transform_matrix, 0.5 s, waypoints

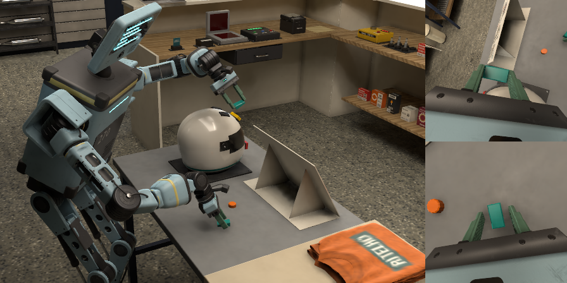R 573 -43 17, 48 18 -86, 33 -94 -1, 50. L 540 316 367, 61 -6 -79, -62 -65 -43, 47. Base. Camera 965 -1697 1139, -23 88 -42, 97 26 0
right matrix: 0.813 0.332 0.479 0.573 0.283 -0.943 0.175 -0.043 0.510 -0.007 -0.860 0.017; gripper: 0.050
left matrix: 0.491 -0.620 0.612 0.540 -0.755 -0.653 -0.056 0.316 0.434 -0.435 -0.789 0.367; gripper: 0.047
base: 0.000 0.000 0.000

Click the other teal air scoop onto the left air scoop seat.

right matrix: 0.812 0.333 0.480 0.573 0.287 -0.943 0.168 -0.043 0.509 0.002 -0.861 0.017; gripper: 0.011
left gripper: 0.033
